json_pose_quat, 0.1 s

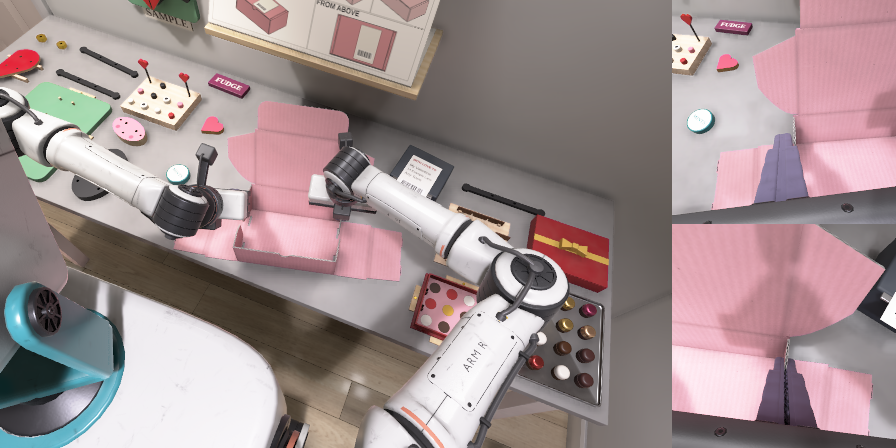R 535 -98 854, 27 5 -96, 21 -98 1, 2. L 462 120 907, 62 13 -77, 27 -96 5, 0. Base. Camera 90 -191 1601, 48 11 -87, 34 -94 7
{"right": {"position": [0.535, -0.098, 0.854], "rotation": [0.012, -0.985, -0.105, -0.138], "gripper": 0.002}, "left": {"position": [0.462, 0.120, 0.907], "rotation": [0.024, -0.932, -0.134, -0.336], "gripper": 0.000}, "base": [0.000, 0.000, 0.000]}

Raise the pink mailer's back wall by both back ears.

{"right": {"position": [0.525, -0.099, 0.850], "rotation": [0.017, -0.970, -0.106, -0.220], "gripper": 0.000}, "left": {"position": [0.448, 0.141, 0.908], "rotation": [0.005, -0.940, -0.188, -0.286]}}
